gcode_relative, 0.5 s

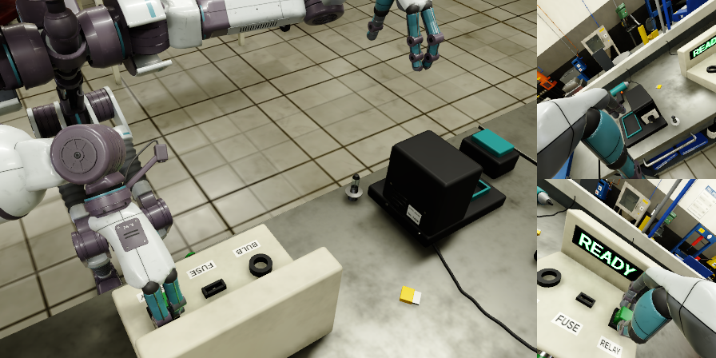R 841 -60 100, 5 -1 -100, 100 0 5, 23, tips 22 35 153, 34 79 154, 9 79 154. L 653 548 282, 0 0 -100, -100 0 0, 119, tips 21 14 152, 30 -130 154, 6 -130 154. Camera 1287 -132 743, -63 38 -68, 52 86 0

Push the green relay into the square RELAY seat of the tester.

T1 G91 G1 X-0.2 Y0.3 Z-3.2 A0.0 B0.0 C0.0 S24.8
T1 M100 (thumb) -0.9 -12.3 2.7
T1 M100 (index) 1.4 6.9 1.9
T1 M100 (middle) 0.4 6.9 2.0
